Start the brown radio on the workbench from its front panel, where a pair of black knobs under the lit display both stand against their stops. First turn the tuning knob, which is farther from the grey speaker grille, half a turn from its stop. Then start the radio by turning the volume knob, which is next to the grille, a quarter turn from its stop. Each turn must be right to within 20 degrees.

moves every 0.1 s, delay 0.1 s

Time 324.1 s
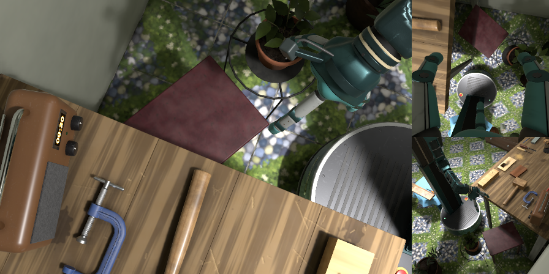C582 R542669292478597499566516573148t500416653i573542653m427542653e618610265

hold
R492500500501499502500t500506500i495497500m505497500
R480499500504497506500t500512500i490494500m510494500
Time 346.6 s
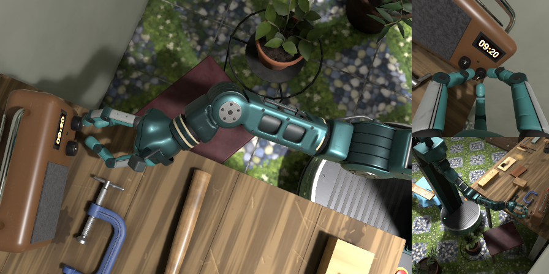C582 R452689278404522516510471595030t500477652i520512652m479512652e572684268

R494502479547491490500
R492505484546491490500
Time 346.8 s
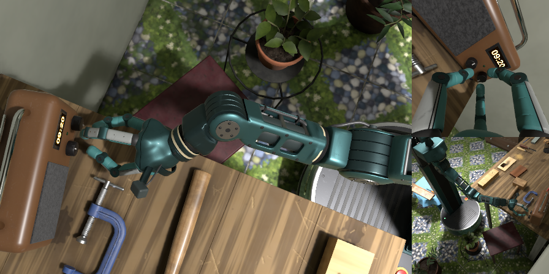C582 R451689273404522517501442581032t500476652i521512653m479512652e569682265

R489507492541492491500
R487508497535493493500
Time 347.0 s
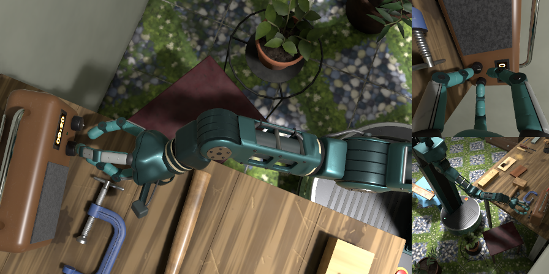C582 R450689271404522518494424564032t500476652i521512653m479512652e568680263

R487508501525495495500
R489506502514497497500
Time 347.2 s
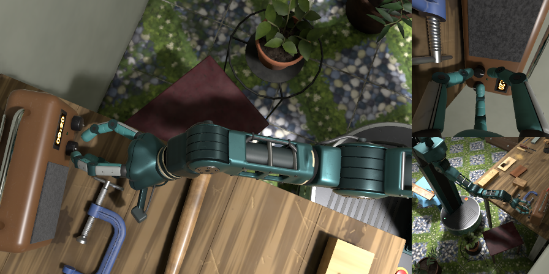C582 R447692270404522519486408538032t500476652i521512653m479512652e563675260

R492503502506499498500
R496501501
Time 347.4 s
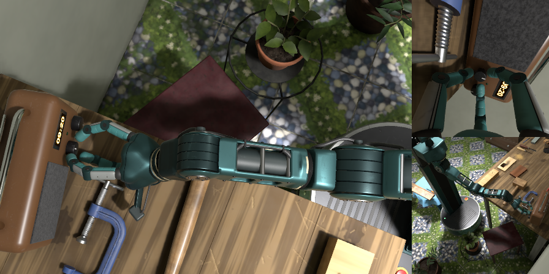C582 R445692270404522519484406531032t500476652i521512653m479512652e562674259

hold
hold
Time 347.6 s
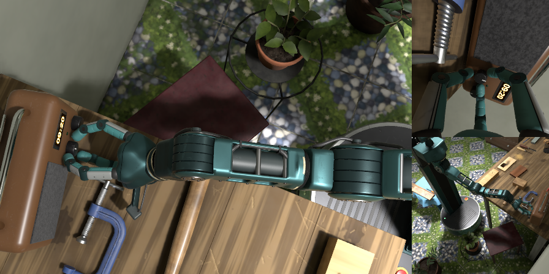C582 R444693271404523519484406529032t500476652i521512653m479512652e561673259

hold
hold
hold
R500500501
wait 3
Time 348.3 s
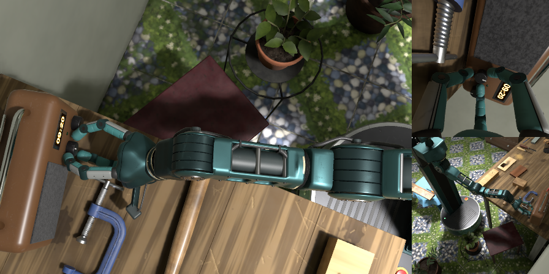C582 R444693271405523519483406529032t500476652i521512653m479512652e561672259

Rt500505500i495497500m504498500
hold
Rt500505500m504498500
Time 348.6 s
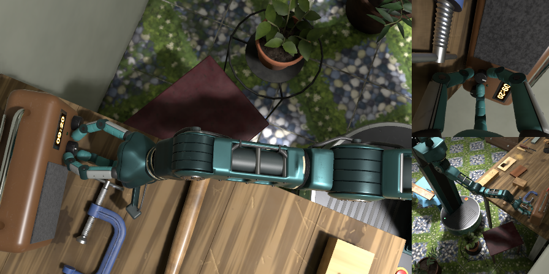C582 R444693271405523519484406529028t500478652i519511653m480511652e561672260

Rt500502499i496498498m503498499
Rt500507496i490494494m509495495
Rt500510495i486492492m513492493
R500500500496502501500t500509496m512493494
